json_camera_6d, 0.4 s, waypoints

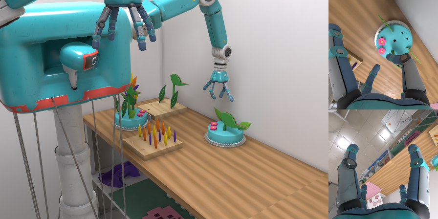R -88 -156 756, 0 93 37, 82 -21 53, 126, tips 0 -73 123, 72 0 123, 0 72 123, -72 0 123. L 252 -63 1577, -3 94 35, 83 -18 54, 24, tips 0 18 123, 96 0 108, 0 -19 123, -93 0 111. Base. Camera 738, -1 -93 -37
{"right": {"position": [-0.088, -0.156, 0.756], "rotation": [-0.567, -0.304, 0.765, 0.823, -0.214, 0.525], "gripper": 0.126, "thumb": [0.000, -0.073, 0.123], "index": [0.072, 0.000, 0.123], "middle": [0.000, 0.072, 0.123], "ring": [-0.072, 0.000, 0.123]}, "left": {"position": [0.252, -0.063, 1.577], "rotation": [-0.564, -0.302, 0.769, 0.826, -0.177, 0.536], "gripper": 0.024, "thumb": [0.000, 0.018, 0.123], "index": [0.096, 0.000, 0.108], "middle": [0.000, -0.019, 0.123], "ring": [-0.093, 0.000, 0.111]}, "base": [0.000, 0.000, 0.000]}

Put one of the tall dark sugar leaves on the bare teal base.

{"right": {"position": [-0.087, -0.156, 0.755], "rotation": [-0.567, -0.303, 0.766, 0.824, -0.215, 0.525], "gripper": 0.126, "thumb": [0.000, -0.073, 0.123], "index": [0.072, 0.000, 0.123], "middle": [0.000, 0.072, 0.123], "ring": [-0.072, 0.000, 0.123]}, "left": {"position": [0.253, -0.062, 1.576], "rotation": [-0.562, -0.302, 0.770, 0.826, -0.174, 0.536], "gripper": 0.024, "thumb": [0.000, 0.018, 0.122], "index": [0.095, 0.000, 0.108], "middle": [0.000, -0.019, 0.123], "ring": [-0.096, 0.000, 0.109]}, "base": [-0.026, 0.000, 0.000]}
